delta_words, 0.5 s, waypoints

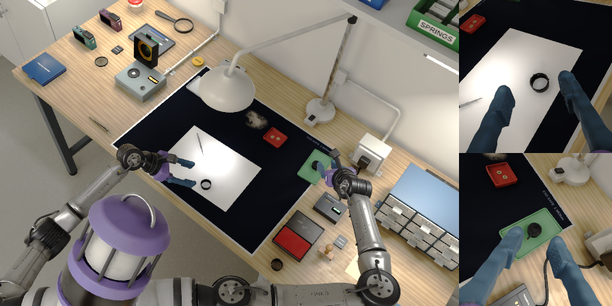R 382 1263 787, -14 64 75, 98 0 18, 30. L -55 1303 767, 82 56 8, 10 0 -99, 54. Camera 2169, 5 84 55, 100 -6 0

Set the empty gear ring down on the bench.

done
